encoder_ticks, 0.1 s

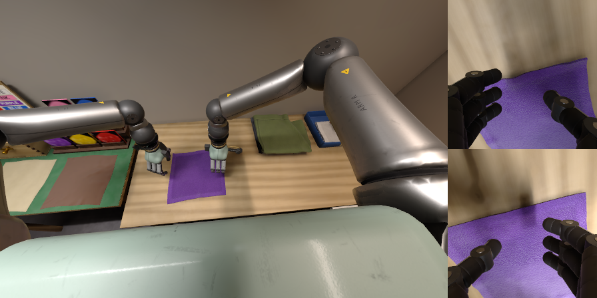R joints 96 8 -122 98 -57 8 8, 438 -11 846, -11 2 -99, -98 15 11, 48, tips 0 -34 145, 23 32 146, 0 32 146, -23 32 146. L joints 87 46 -109 110 -72 -8 -50, 453 244 851, -3 2 -100, 92 -38 -4, 48, tips 0 34 145, 23 -32 146, 0 -32 146, -23 -32 146. Torso joints 769. Base. Head -5 58. Camera 124 -4 1481, 53 -5 -85, -9 -100 0
3143,2135,654,3164,1403,2139,2141,48,0,-34,145,23,32,146,0,32,146,-23,32,146,3039,2576,806,3297,1224,1954,1478,48,0,34,145,23,-32,146,0,-32,146,-23,-32,146,769,0,0,2048,1990,2707

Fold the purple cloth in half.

3147,2127,647,3173,1407,2122,2119,49,0,-34,145,23,32,146,0,32,146,-23,32,146,3022,2579,819,3316,1222,1942,1589,49,0,34,145,23,-32,146,0,-32,146,-23,-32,146,769,0,0,2048,1991,2707
